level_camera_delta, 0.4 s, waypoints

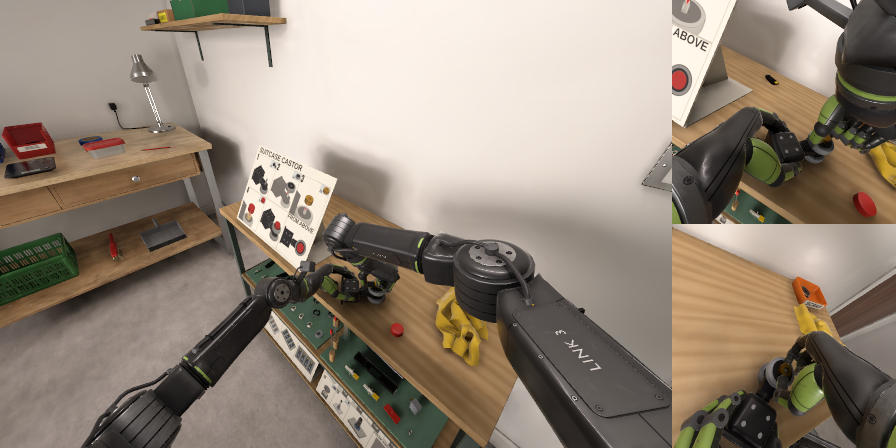R 111 533 482, -1 100 0, 99 1 11, 7, tips 17 32 106, 18 64 107, 7 43 65, -10 41 58, -21 40 52. L 40 544 488, 83 56 -5, -8 3 -100, 45, tips 20 -17 124, 25 -78 125, 8 -77 125, -10 -43 56, -22 -41 51. Base. Camera 574, 0 56 83, 100 0 0

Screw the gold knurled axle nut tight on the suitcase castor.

R501501502501450500504t500496500i500501500m500500502r500500501l500500501 L499515496497501502485t502447475i496530491m497528489r500500500l500500500 B500500500
